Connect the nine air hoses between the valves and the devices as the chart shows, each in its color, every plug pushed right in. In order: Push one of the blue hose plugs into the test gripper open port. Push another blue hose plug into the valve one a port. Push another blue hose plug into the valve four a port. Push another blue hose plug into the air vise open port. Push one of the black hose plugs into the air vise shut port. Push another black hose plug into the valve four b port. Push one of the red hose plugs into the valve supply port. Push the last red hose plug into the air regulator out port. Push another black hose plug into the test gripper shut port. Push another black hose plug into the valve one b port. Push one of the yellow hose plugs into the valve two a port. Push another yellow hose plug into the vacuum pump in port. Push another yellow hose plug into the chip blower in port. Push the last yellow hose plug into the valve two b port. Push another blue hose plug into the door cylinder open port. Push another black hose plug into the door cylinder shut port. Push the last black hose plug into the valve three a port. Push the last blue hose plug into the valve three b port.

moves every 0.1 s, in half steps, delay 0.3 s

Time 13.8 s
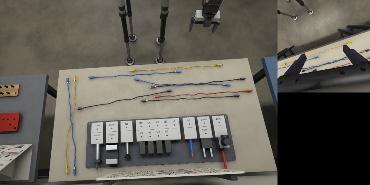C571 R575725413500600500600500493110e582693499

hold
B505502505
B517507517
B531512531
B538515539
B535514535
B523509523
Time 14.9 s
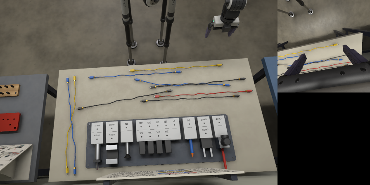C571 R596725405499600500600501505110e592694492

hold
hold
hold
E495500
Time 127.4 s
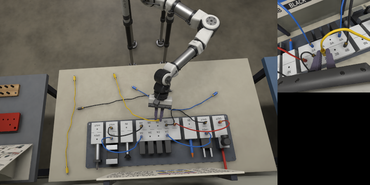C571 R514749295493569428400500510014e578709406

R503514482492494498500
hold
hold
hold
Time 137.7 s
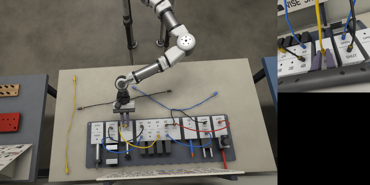C571 R472758292504557418400500496014e548708382

R500522500
R500526500
R500530500
R500526500
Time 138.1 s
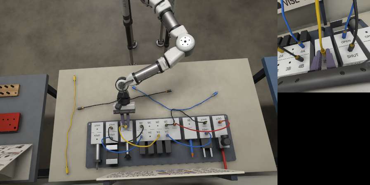C571 R472761292504556418400500496014e548709381

hold
hold
R500514500506500500514
R500506500506500500510
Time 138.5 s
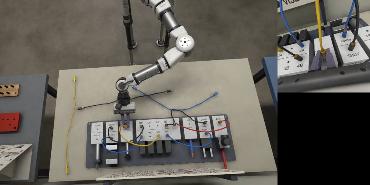C571 R472762292504555417400500496014e548711381

R500504500
hold
hold
hold
hold
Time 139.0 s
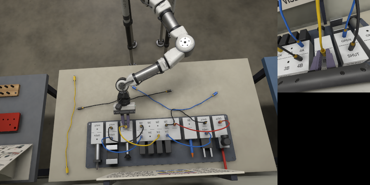C571 R472762292503557418400500496016e548710381

hold
R499490512
R499480528
R498466548
R495458564502500500500e522468509
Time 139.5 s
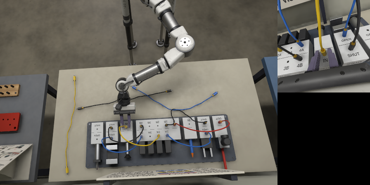C571 R472763292504557418400500496024e548710381

R484456573508498500500
R470460577514498501500
R444472577528498501500
R424484576540496502500
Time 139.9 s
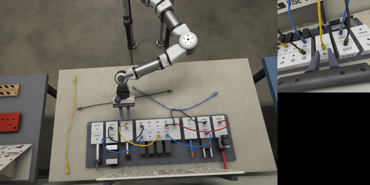C571 R471756302503558418400500496024e552706383

R410494573548496502500
R404498571552496503500
R402502571554496505500
R402504571554496505504
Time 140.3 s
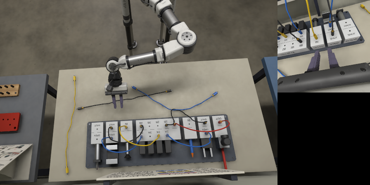C571 R460749318504572431400500494024e546701380

R402510571552496505500
R402516571552496505500
R402522569552496507500
R404528567552496507500
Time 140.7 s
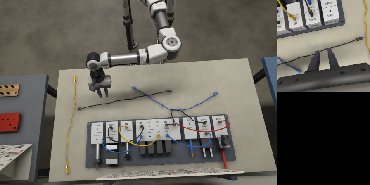C571 R440750334503593463400500491024e526702374

R406532565552496507500
R406538565550498509500
R409540563548496508500
R411540561548496506500
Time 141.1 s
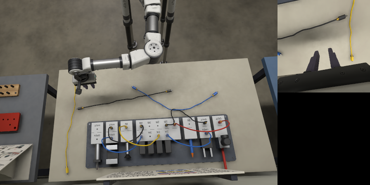C571 R419754349500600501401500488028e505708372

R419538556544496506500
R431532547536496508500
R452524534526498505500
R471514521516500503500
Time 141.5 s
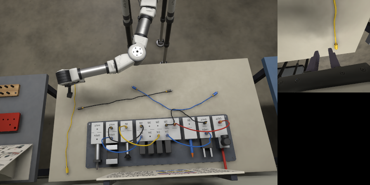C571 R399762363495592538401501486028e485717375

R486506509506500502500
hold
R500500500
hold
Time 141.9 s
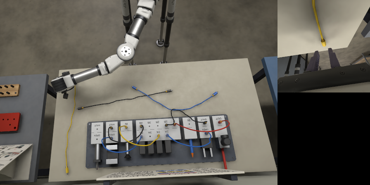C571 R388767370492582556401501485028e473722380

R500504500
R502514502500502500500
R502528504500504500500
R500534504500504500500
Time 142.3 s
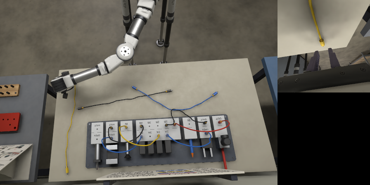C571 R388768371491582556401500485028e473722380

R500534504
R500530502500502500500
R500524500
R500514500
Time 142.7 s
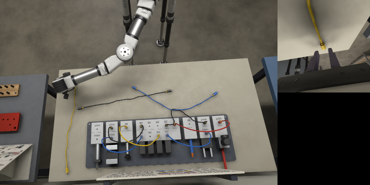C571 R388773372492582557401500487028e472724381

R500506500
R500506500500500500472
hold
hold
